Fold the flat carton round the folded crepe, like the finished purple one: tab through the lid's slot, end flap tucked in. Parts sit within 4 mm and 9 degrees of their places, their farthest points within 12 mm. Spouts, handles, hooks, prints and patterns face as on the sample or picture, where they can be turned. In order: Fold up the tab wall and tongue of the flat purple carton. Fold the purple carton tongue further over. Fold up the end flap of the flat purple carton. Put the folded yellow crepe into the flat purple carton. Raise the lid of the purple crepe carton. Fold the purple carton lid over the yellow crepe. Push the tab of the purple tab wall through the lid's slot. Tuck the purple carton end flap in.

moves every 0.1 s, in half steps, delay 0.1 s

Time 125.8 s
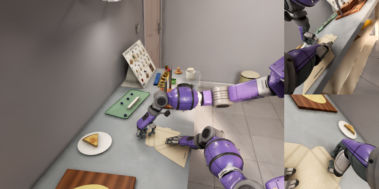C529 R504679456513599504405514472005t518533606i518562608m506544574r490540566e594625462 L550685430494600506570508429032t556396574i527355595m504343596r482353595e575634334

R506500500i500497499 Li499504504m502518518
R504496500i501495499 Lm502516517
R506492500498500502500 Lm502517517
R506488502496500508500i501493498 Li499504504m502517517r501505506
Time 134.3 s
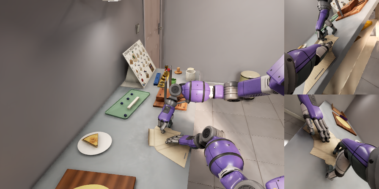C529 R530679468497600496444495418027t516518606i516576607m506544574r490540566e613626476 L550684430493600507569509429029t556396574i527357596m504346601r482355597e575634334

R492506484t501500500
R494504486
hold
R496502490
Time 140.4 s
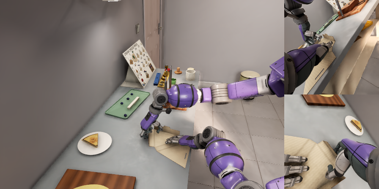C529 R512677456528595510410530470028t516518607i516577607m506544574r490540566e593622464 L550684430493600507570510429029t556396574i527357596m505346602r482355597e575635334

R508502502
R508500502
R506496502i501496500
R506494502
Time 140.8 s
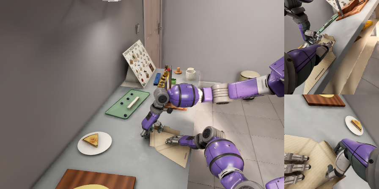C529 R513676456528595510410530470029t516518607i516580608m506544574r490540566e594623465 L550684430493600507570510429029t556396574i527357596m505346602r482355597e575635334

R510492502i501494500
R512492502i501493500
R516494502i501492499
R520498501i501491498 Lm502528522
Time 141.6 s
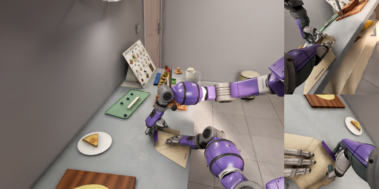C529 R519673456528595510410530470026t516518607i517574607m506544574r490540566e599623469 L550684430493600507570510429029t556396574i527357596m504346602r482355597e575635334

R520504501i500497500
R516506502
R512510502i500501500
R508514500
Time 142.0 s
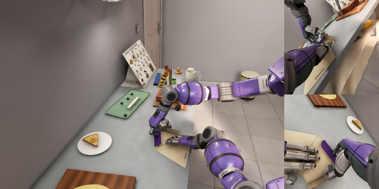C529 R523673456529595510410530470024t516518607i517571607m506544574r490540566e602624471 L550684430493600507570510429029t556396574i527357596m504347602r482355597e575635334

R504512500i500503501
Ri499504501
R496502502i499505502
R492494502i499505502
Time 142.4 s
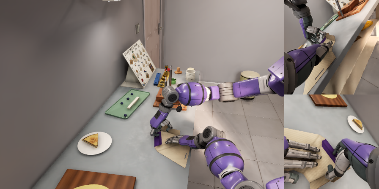C529 R524675456529595510410530470025t516518607i517573607m506544574r490540566e604624472 L550684430493600507570510429029t556396574i527357596m504346602r482355597e575635334

R484490500i499505502
R476490501i499504501
R472494501
R472498503i500501500
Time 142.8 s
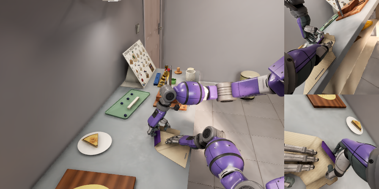C529 R520673456529595510410531470028t516518607i516578608m506544574r490540566e601623470 L550684430493600507570510429029t556396574i527357596m504347602r482355597e575635334

R474498501i500499499
R476498503i500498499
R478490503
R480482503i500499500
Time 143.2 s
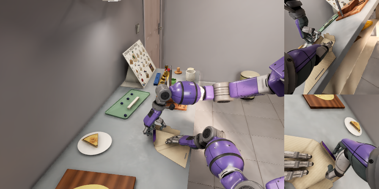C529 R515672456529595510410531470028t517518607i516577608m506544574r490540566e596622467 L550684430493600507570510429029t556396574i527357596m504347602r482355597e575635334

R488486500
hold
hold
R498502502
R498500502 L504524494
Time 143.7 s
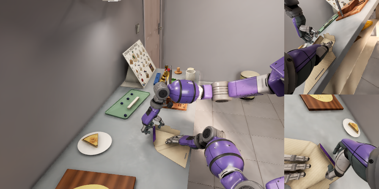C529 R514669456529595510410531470027t516518607i516577608m506544574r490540566e594621466 L550684430493600507570510429029t556396574i527357596m504347602r482355597e575635334

R498482502 L500516498
R498464502t499497501i499502500 L496506502e489480520
R498450502t499492509i499508509 L492498506e479468523
R494446498500498500500t499489514i499513517e490474510 L490490508e473458525
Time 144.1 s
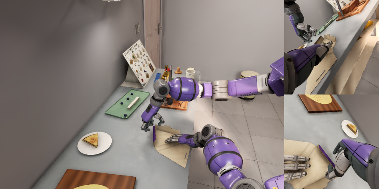C529 R514664456529595510410531470029t516517607i516578608m506544574r490540566e593619467 L549682431494600506570509429027t556396574i527357596m504352608r482355597e574634335

R476456485504494508500t498484515i500516515 L488484510m502524516e477462525
R453466471506488516500t498482509i500513508 L486476512m502519512e483466523
R439480460509484522500t503482503i500514500 L492464506m501512507e480464515
R431488456511482526500t502489500i500510499 L498456496496502494500m501504502e478466501
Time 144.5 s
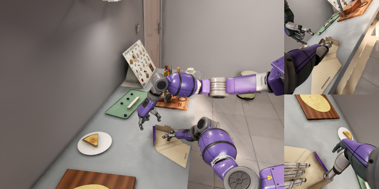C529 R506655452521597514410524465059t514497624i515597625m506544574r490540566e590615467 L547676433497600503570504429017t556396574i527357596m506371622r482355597e569627338

R429494452511480528500t501494499 L497454474498508498500m499490494
R427494450511480528500 L493460450500514500500m498480486
R429494454511482528500 L490472428502520500500m498481486
R431496454511482526500t499499500 L488484416502522500500m499487489
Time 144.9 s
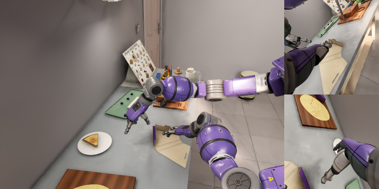C529 R490653443499597523412510454071t516488623i515605624m506544574r490540566e583615459 L546667426497600502565504424023t556396574i527357596m505359614r482355597e565621333

R439496460511482524500 L487488408502524500500m500491491e487478396
R453496469509486518500 L487488412502524500500
R474500485504494510500 L490490426500520500500m500496496
R490502494500498506500 L492494442500516500500
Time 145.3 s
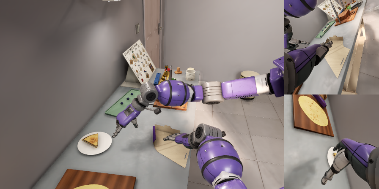C529 R478652435482594529417501445072t515488623i515605624m506544574r490540566e578614451 L543664408497600505551505414029t556396574i527357596m505348603r482355597e562617312

L495498468500510500500
R502502502
hold
hold
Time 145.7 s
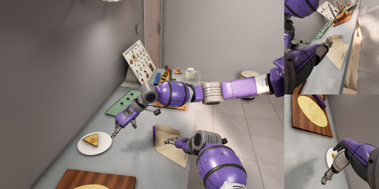C529 R477652435480594528417500444072t515488623i515605624m506544574r490540566e578614450 L542664402497600505546506411029t556396574i527357596m505347602r482355597e563615303

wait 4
L500502500
hold
hold
hold
B504499500
B514497500
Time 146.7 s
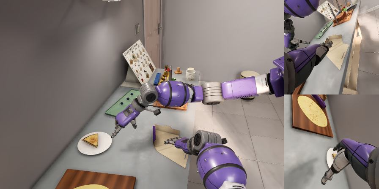C529 R478652435481594528417500444072t515488623i515605624m506544574r490540566e578614451 L542664402497600505546505411029t556396574i527357596m505347602r482355597e563615304

R498502500 L498502502 B528495500
R494506502500500498500 L494504502500500498500 B543492500
B553490500
B558490500
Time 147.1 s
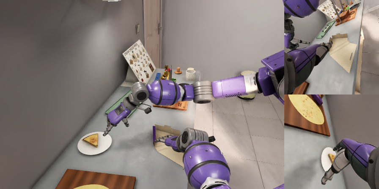C529 R465652439481594529417500444072t515488623i515605624m506544574r490540566e567614454 L529664406497600505546506411029t556396574i527357596m505347602r482355597e552615307

B559490500
B554490500
B546492500
B532494500
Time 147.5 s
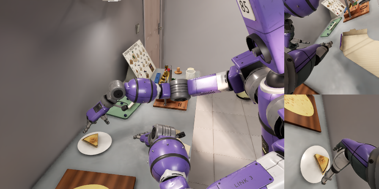C529 R441652445481594528417500444072t515488623i515605624m506544574r490540566e543614460 L505664413498600505546505411029t556396574i527357596m505347602r482355597e529615313

B518497500
hold
hold
hold
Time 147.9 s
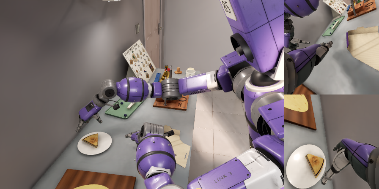C529 R434652447481594528417500444072t515488623i515605624m506544574r490540566e534614463 L499664415498600505546505411029t556396574i527357596m505347602r482355597e519615316

hold
hold
hold
hold
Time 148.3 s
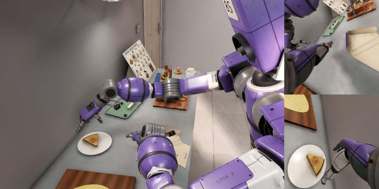C529 R435652447481594528417500444072t515488623i515605624m506544574r490540566e535614463 L499664415498600505546505411029t556396574i527357596m505347602r482355597e520615316

hold
hold
hold
hold
hold
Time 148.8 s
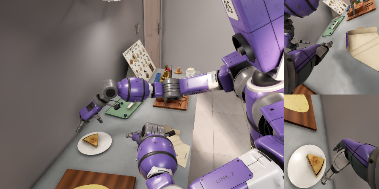C529 R435652447481594528417500444072t515488623i515605624m506544574r490540566e535614463 L499664414498600505546505411029t556396574i527357596m505347602r482355597e520615316

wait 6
R498528502t500504501i500498501
R498554502500502500500t500507502i500492502
R498570502t500507501i500496501
R498564502500502500500t500506501i500495501
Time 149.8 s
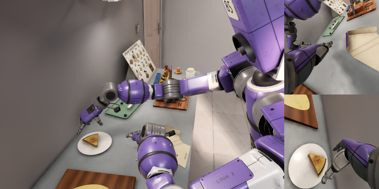C529 R435657448481594529417500445068t515491624i515603625m506544574r490540566e535616462 L499664414498600505546505411029t556396574i527357596m505347602r482355597e520615316

R498554502i500497500
R500540500t500502500i500496500
R500528500
R500518502
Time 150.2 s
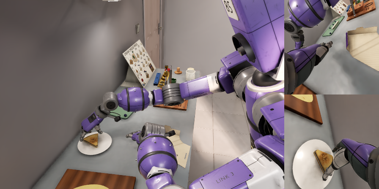C529 R434669448482594529416500446058t515497625i515596626m506544574r490540566e535619458 L499664414498600505546505411029t556396574i527357596m505347602r482355597e520615316

R500510500t500500499
R500508500t500502501i500496501m500500499r500500499
Rt500501500i500501500m500500499
Ri500501500m500499500
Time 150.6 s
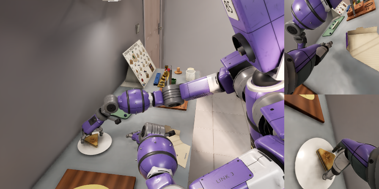C529 R434672448482594529416500446057t515497625i515595625m506544574r490540566e535619457 L499664415498600505546505411029t556396574i527357596m505347602r482355597e520615316

Rm500500501
Rr500500501
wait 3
R500498498
hold
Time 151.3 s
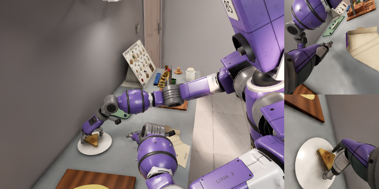C529 R434672448482594529416500446057t515498624i515596626m506544575r490540566e535619457 L499664414498600505546505411029t556396574i527357596m505347602r482355597e520615316

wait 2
Rt500505500i500496500
hold
Ri500496500
Rt500504500i500496500
Rt500504500i500496500
Rt500504500i500496500
Rt500504500i500496500
Rt500504500i500496500
Rt500504500i500496500
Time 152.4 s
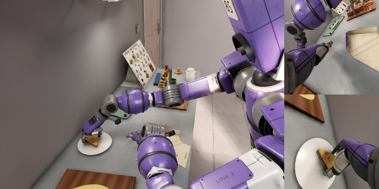C529 R434672448482594529416500446043t515507625i515586626m506544575r490540566e535619457 L499664414498600505546505411029t556396574i527357596m505347602r482355597e520615316

Rt500504500i500496500
Rt500501500i500497500m500500499r500500499
Rt500506500i500493500m500500497r500500497
hold
Rt500507500i500493500m500500497r500500497
Rt500508500m500500497r500500497
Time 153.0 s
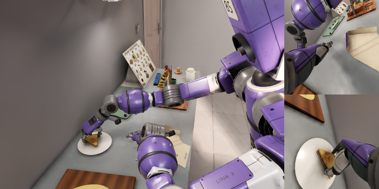C529 R434672448482594529416500446039t515509625i515583626m506544572r490540564e535619457 L499664414498600505546505411029t556396574i527357596m505347602r482355597e520615316

Rm500500497r500500497
Ri501493500m500500497r500500497
R500496500m500500497r500500497
R500488500
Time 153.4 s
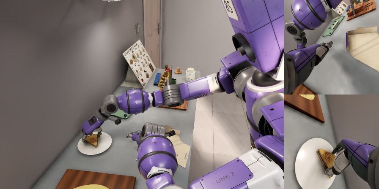C529 R434672448482594529416500446038t515510625i515583626m506544568r490540560e535619457 L499664415498600505546505411029t556396574i527357596m505347602r482355597e520615316

R500476500m500500497r500501498
R500462500
R500446500
R500434502m500501499r500501499
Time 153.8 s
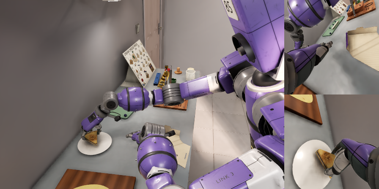C529 R434666448482594529416500446038t515510625i515583626m506544565r490541558e535619459 L499664415498600505546505411029t556396574i527357596m505347602r482355597e520615316

R500432500
R500440500
R500458500
hold
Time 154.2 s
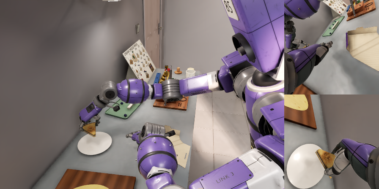C529 R434653448481594529416500446038t515510625i515582626m506545564r490542557e534615462 L499664414498600505546505411029t556396574i527357596m505347602r482355597e520615316

hold
hold
hold
B499500500
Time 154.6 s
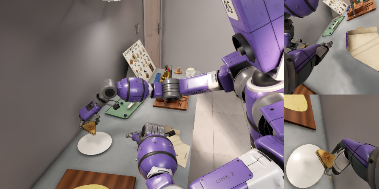C529 R434652448482594529416500446038t515510625i515582626m506545564r490542557e534614462 L499664415498600505546505411029t556396574i527357596m505347602r482355597e520615316

B492502500
B479504500
B464507500
Rt501507499 B452510500
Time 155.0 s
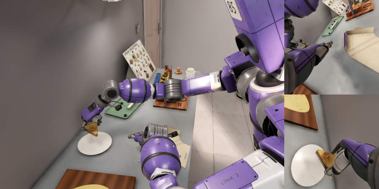C529 R441652446482594529416500446038t515510625i515582626m506545565r490542557e542614460 L506664412498600505546505411029t556396574i527357596m505347602r482355597e527615314

B443512500
B442511500
B445510500
B451510500
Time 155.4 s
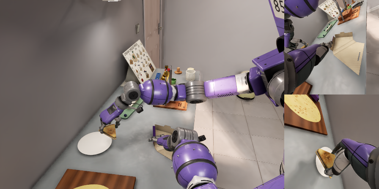C529 R463651439481594529416500446038t516510624i515583626m506545565r490542557e559614454 L528664406498600505546506411029t556396574i527357596m505347602r482355597e545615308

B463508500
B477505500
hold
hold
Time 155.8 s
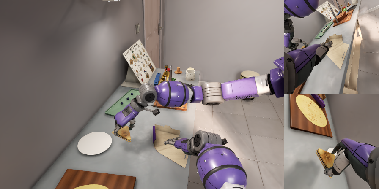C529 R477651434481594529416500446038t516510624i515583626m506545565r490542557e576614449 L542664401497600505546506411029t556396574i527357596m505347602r482355597e561615303

hold
hold
hold
hold
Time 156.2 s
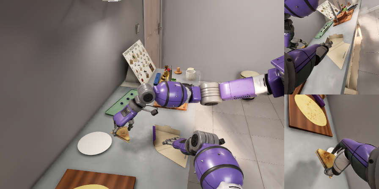C529 R475652435482594529416500446038t516511624i515583626m506545565r490542557e575614449 L540664402498600505546505411029t556396574i527357596m505347602r482355597e561615303

hold
hold
hold
R518500505500492500500
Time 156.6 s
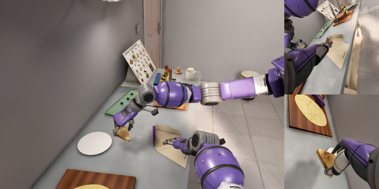C529 R475652435482594529416500446038t516511624i515583626m506545565r490542557e576614449 L541664402498600505546505411029t556396574i527357596m505347602r482355597e561615303

R536502511500482500500
R553504520500472500500
R561504522500466500500
R567504524500464500500
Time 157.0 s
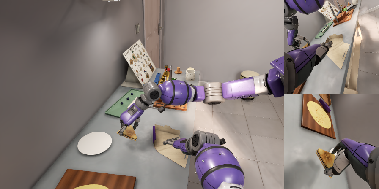C529 R483652438477594526425500434038t516511624i515583626m506545565r490542557e581617456 L541664402498600505546505411029t556396574i527357596m505347602r482355597e561615303

R569504524500464498500
R567504526498464498500
R567506526498464500500
R567506524500464500500
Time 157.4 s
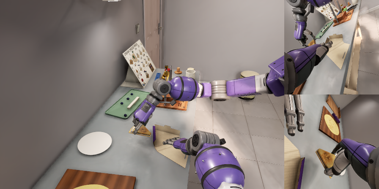C529 R497653443471594519445500417038t516511624i515583626m506545565r490542557e592619467 L541664402498600505546505411029t556396574i527357596m505347602r482355597e561615303

R567504524500464498500
R565504524500466498500
R567506524500466498500
R567504526498464498500
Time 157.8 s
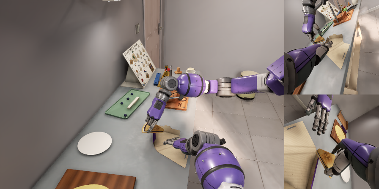C529 R511654447467594512467500405038t516511624i515583626m506545565r490542557e602619475 L541664402498600505546505411029t556396574i527357596m505347602r482355597e561615303

R567506526498464500500
R563510524500464500500
R555518520500470498500
R534534513500480498500
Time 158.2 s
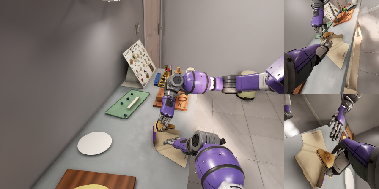C529 R525656452465594503493500400038t516511624i515583626m506545565r490542557e611618480 L541664402498600505546505411029t556396574i527357596m505347602r482355597e561615303

R514546506
R504534500
hold
hold
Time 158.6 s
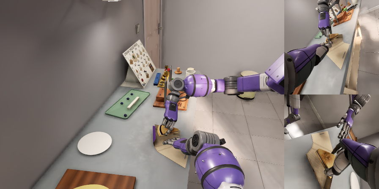C529 R528663453466594500499500400038t516511624i515583626m506545565r490542557e614620480 L541664402498600505546505411029t556396574i527357596m505347602r482355597e561615303

hold
R500512500500500492500
R502526500500500486500
R500532500500500484500
R496530500500500486500
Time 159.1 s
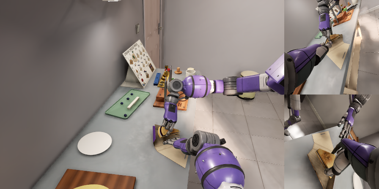C529 R528666453470596500499500400038t516511624i515583626m506545565r490542557e612620479 L541664402498600505546505411029t556396574i527357596m505347602r482355597e561615303

R494526500
R496520500
R498514500
R500508500
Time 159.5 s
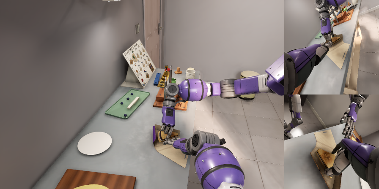C529 R528672453476597500499500400038t516511624i515583626m506545565r490542557e608622476 L541664402498600505546505411029t556396574i527357596m505347602r482355597e561615303

R500504500
Rt499505500i500495499
R500500500t500502500i500498500
Rt500499500i500501500
Rt500499500i500501500
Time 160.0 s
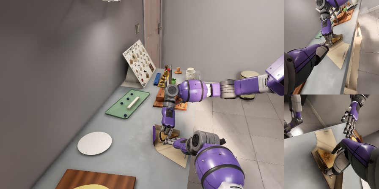C529 R528673453476597500499500400040t516509624i515584626m506545565r490542557e608623476 L541664402498600505546505411029t556396574i527357596m505347602r482355597e561615303

Rt500498500i500502500
Rt500498500i500502500
Rt500496500i500503500
Rt500497500
Rm500499504r500499504
Ri500501500m500500506r500499505
Rt499500500m500500506r500499506
Rm500500505r500499505
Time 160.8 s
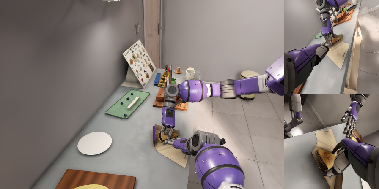C529 R528673453476597500499500400045t516505624i515587626m506544568r490541560e608623476 L541664402498600505546505411029t556396574i527357596m505347602r482355597e561615303

Rm500499504r500499504
hold
hold
R500492500t500499500i500501500m500500501
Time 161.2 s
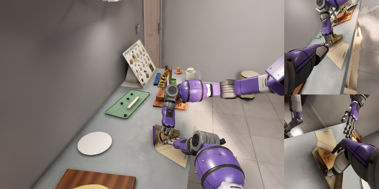C529 R528673453476597500499500400045t515505624i515588626m506543574r490540566e608623476 L541664402498600505546505411029t556396574i527357596m505347602r482355597e561615303

R500482500
R500468500i500501500
R500454500
R498440500e496474514
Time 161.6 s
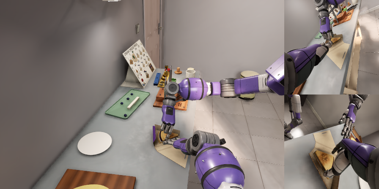C529 R528668453476597500499500400046t515505624i515588626m506543574r490540566e608621477 L541664402498600505546505411029t556396574i527357596m505347602r482355597e561615303

R500436500
R500458500
hold
hold
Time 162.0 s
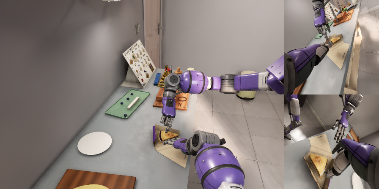C529 R528658453476597500499500400046t515505624i515589626m506543574r490540566e608617479 L541664402498600505546505411029t556396574i527357596m505347602r482355597e561615303

R500500500
Li499500501
Lt510508504i497504506m499508507r500501502
Lt523532520i494515515m499544523r501520516
Lt515562538i491524520m500590509r504572520
Lt481586546i491532521m502596471r507599486
